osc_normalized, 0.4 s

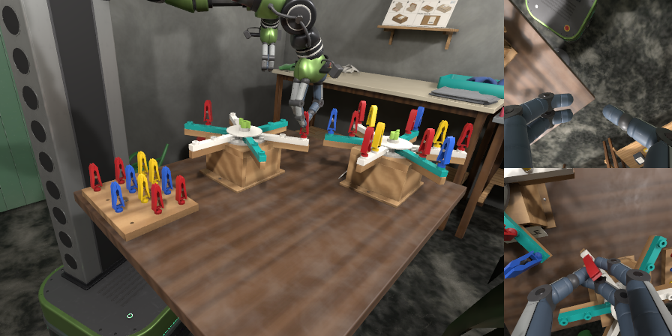R 559 122 150, 4 -13 -99, -38 -92 11, 0, tips 0 -5 141, 12 18 148, -12 -5 140. L 303 441 206, 0 0 -100, -47 88 0, 37, tips 0 28 130, 12 -27 131, -12 -26 131. Base. Camera 770 -590 354, -40 82 -42, 89 46 5

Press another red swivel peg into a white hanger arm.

[-0.003, -0.002, 0.100, 0.000, 0.000, 0.000, 0.70, 0.000, -0.084, 0.024, 0.000, 0.047, -0.004, 0.000, 0.128, 0.035, 0.001, 0.003, -0.002, 0.000, 0.000, 0.000, 0.40, 0.000, 0.000, 0.000, 0.000, 0.000, 0.000, 0.000, 0.000, 0.000, 0.000, 0.000, 0.000]
